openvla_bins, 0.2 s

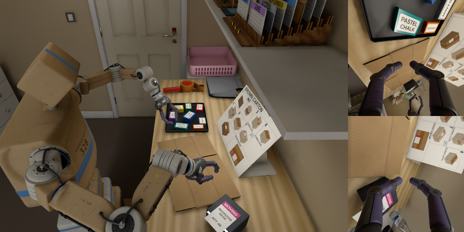R 155 230 880, 68 33 66, 57 -80 -19, 16, tips 0 -17 146, 0 16 147. L -2 25 1253, 53 83 16, 85 -52 -13, 16, tips 0 17 146, 0 -16 147. Base. Camera 872, -2 -80 -60

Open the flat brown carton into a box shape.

143 134 158 125 158 121 32 128 128 128 128 128 128 130 134 131 128 128 128 32 128 128 128 128 128 128 128 128 128
